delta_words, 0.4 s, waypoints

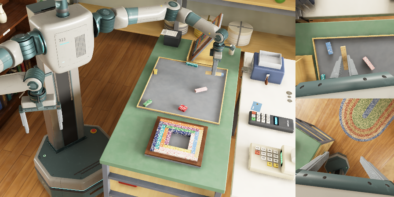R -396 1070 1055, -1 100 0, -98 -1 -20, 128. L 473 1265 1789, 0 100 -1, -16 -1 -99, 18. Base. Camera 1341, 3 64 77, 100 -4 0

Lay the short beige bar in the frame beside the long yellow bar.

R near 1 tipaway 0 L left 67 up 24 near 148 tipnear 4 cw 1 tipleft 3 close 18
